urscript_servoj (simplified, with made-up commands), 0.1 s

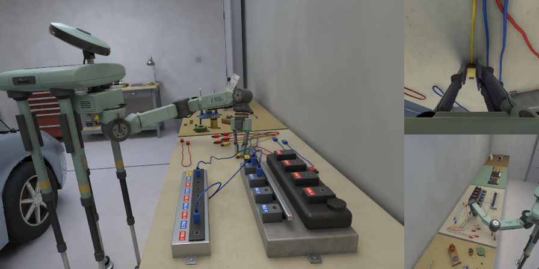R joints -54 96 80 78 72 96 -108, 792 83 24, -4 -27 -96, 99 -16 0, 18. Torso joints 591. Base. Camera 977 -1020 447, -29 91 -29, 96 28 -8
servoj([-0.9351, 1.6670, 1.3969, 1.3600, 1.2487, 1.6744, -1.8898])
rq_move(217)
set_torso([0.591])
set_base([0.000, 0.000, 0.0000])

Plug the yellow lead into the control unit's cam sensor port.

servoj([-0.9346, 1.6690, 1.3954, 1.3586, 1.2471, 1.6763, -1.8899])
rq_move(255)
set_base([0.000, 0.000, -0.0001])
